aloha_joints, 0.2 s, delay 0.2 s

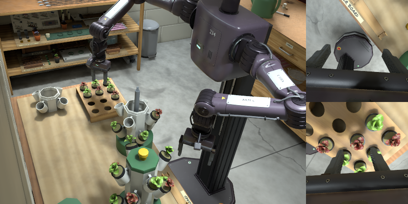R joints 98 60 -125 89 -62 4 -105, 478 -387 139, 0 0 -100, 69 -72 0, 55. L joints 95 80 -112 130 -76 -10 3, 324 303 189, 0 0 -100, 69 -72 0, 110. Torso joints 843. Base. Camera 926 983 1138, -39 -68 -62, -89 44 8
[1.661, 1.390, -1.958, 2.270, -1.326, -0.180, 0.051, 1.00, 1.711, 1.048, -2.179, 1.552, -1.078, 0.077, -1.836, 0.50, 0.843, 0.000, 0.000, 0.000]

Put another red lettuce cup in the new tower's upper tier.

[1.661, 1.388, -1.958, 2.269, -1.326, -0.179, 0.051, 1.00, 1.635, 1.010, -2.183, 1.496, -1.009, 0.072, -1.842, 0.50, 0.843, 0.000, 0.000, 0.000]
